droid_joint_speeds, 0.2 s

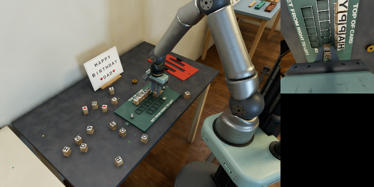R joints 67 29 3 122 -4 29 -92, 218 -383 35, -1 0 -100, 50 -87 -1, 21. Torso joints 486. Base. Camera 594 367 786, -26 -69 -68, -93 36 0

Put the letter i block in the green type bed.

[0.00, 0.03, 0.00, 0.00, 0.00, -0.03, 0.00, 1.00, 0.000, 0.000, 0.000, 0.00]
